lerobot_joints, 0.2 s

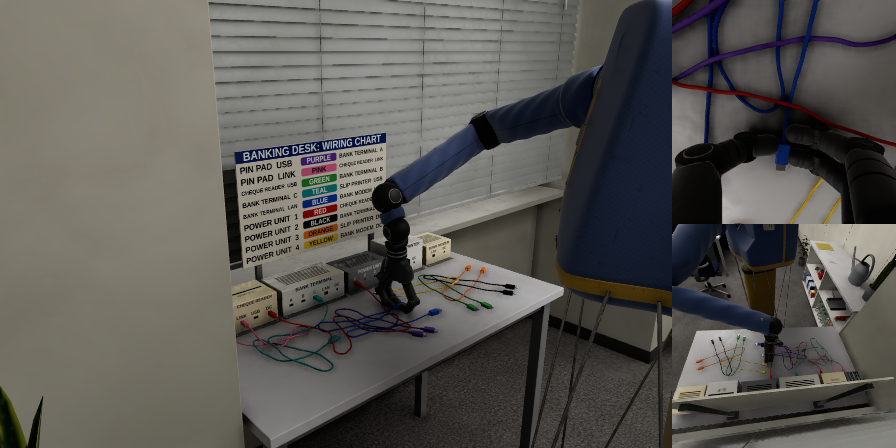R joints 70 47 -101 107 -74 -25 172, 624 -308 2, 1 -12 -99, 92 -39 6, 8, tips 0 -17 157, 15 11 158, -15 15 159. Torso joints 858. Camera 118 1081 721, 44 -85 -29, -89 -45 -2
{"j1.pos": 69.8, "j2.pos": 47.4, "j3.pos": -101.3, "j4.pos": 106.7, "j5.pos": -74.2, "j6.pos": -24.7, "j7.pos": 172.3, "grip.pos": 5, "thumb_x.pos": 0.0, "thumb_y.pos": -17.2, "thumb_z.pos": 157.1, "index_x.pos": 15.2, "index_y.pos": 10.8, "index_z.pos": 158.2, "middle_x.pos": -15.2, "middle_y.pos": 15.0, "middle_z.pos": 159.1, "t1.pos": 858.2}

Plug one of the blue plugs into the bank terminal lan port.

{"j1.pos": 69.8, "j2.pos": 47.3, "j3.pos": -101.4, "j4.pos": 106.6, "j5.pos": -74.3, "j6.pos": -24.9, "j7.pos": 172.4, "grip.pos": 0, "thumb_x.pos": 0.0, "thumb_y.pos": -4.4, "thumb_z.pos": 150.6, "index_x.pos": 15.2, "index_y.pos": 1.1, "index_z.pos": 153.8, "middle_x.pos": -15.2, "middle_y.pos": 3.8, "middle_z.pos": 153.8, "t1.pos": 858.0}
